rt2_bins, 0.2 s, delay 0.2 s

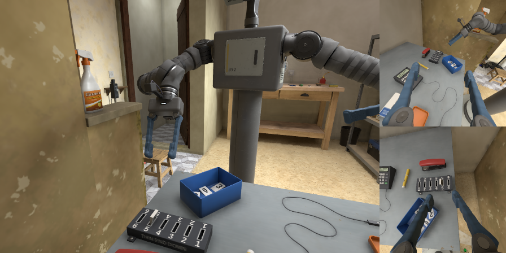R 663 -40 168, 53 24 -81, 33 -94 -6, 51. L 514 413 279, 41 -84 -36, -89 -45 1, 124. Camera 1058 305 394, -81 -51 -28, -53 85 -1

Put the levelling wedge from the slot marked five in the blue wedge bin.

0 142 135 110 125 130 125 174 128 128 128 128 128 128 0
